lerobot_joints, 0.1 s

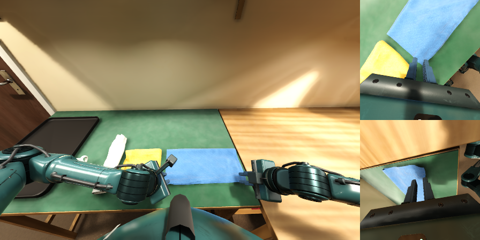R joints 64 83 -98 143 38 -50 -11, 331 -238 844, 44 23 -87, -90 11 -43, 16. L joints 62 37 -96 138 28 -85 -142, 330 57 841, 46 -22 -86, -83 -46 -32, 16. Torso joints 372. Base. Head 0 40. Camera 114 0 1310, 77 0 -64, 0 -100 0
{"right_j1.pos": 64.1, "right_j2.pos": 83.4, "right_j3.pos": -97.7, "right_j4.pos": 142.8, "right_j5.pos": 38.1, "right_j6.pos": -50.2, "right_j7.pos": -11.4, "right_grip.pos": 14, "left_j1.pos": 62.1, "left_j2.pos": 36.9, "left_j3.pos": -96.2, "left_j4.pos": 137.8, "left_j5.pos": 28.3, "left_j6.pos": -84.6, "left_j7.pos": -142.1, "left_grip.pos": 14, "t1.pos": 372.2, "forward.pos": 0.0, "left.pos": 0.0, "turn_left.pos": 0.0, "pan.pos": 0.0, "tilt.pos": 40.0}

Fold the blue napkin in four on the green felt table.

{"right_j1.pos": 65.7, "right_j2.pos": 84.0, "right_j3.pos": -96.8, "right_j4.pos": 143.0, "right_j5.pos": 42.8, "right_j6.pos": -51.1, "right_j7.pos": -16.5, "right_grip.pos": 20, "left_j1.pos": 63.1, "left_j2.pos": 37.4, "left_j3.pos": -94.3, "left_j4.pos": 139.2, "left_j5.pos": 32.0, "left_j6.pos": -86.2, "left_j7.pos": -141.0, "left_grip.pos": 20, "t1.pos": 372.3, "forward.pos": 0.0, "left.pos": -0.1, "turn_left.pos": 0.0, "pan.pos": 0.0, "tilt.pos": 40.0}
